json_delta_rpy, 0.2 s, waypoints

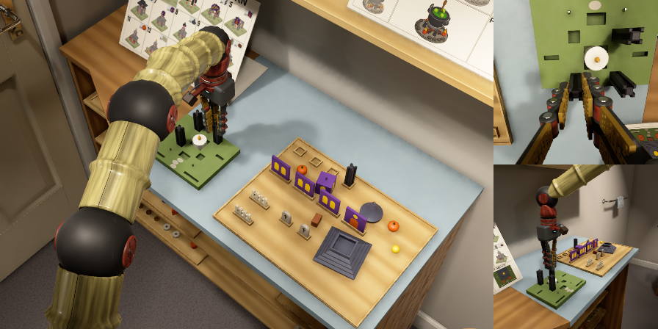R 805 35 78, 1 0 -100, 40 92 1, 17. Base. Camera -185 -347 1305, 58 18 -80, 29 -96 0

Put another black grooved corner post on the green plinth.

{"arm": {"position": {"x": 0.2, "y": 0.2, "z": -3.5}, "grip": 0.10}}
